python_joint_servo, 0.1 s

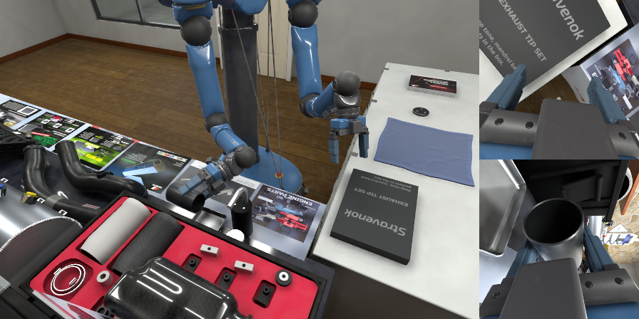R joints -5 14 94 -73 -83 -22, 578 -382 88, 28 -93 -24, 11 -21 97, 65. L joints -8 30 108 0 -109 10, 636 133 150, 49 -7 -87, 1 -100 9, 94. Torso joints 481. Camera 1206 -359 757, -73 18 -66, 28 96 -6
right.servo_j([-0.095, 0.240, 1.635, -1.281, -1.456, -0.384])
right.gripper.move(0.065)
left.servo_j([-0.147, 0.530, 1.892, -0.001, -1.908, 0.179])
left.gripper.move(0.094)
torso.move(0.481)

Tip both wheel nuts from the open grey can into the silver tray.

right.servo_j([-0.101, 0.236, 1.598, -1.319, -1.419, -0.492])
right.gripper.move(0.055)
left.servo_j([-0.146, 0.529, 1.893, -0.001, -1.908, 0.179])
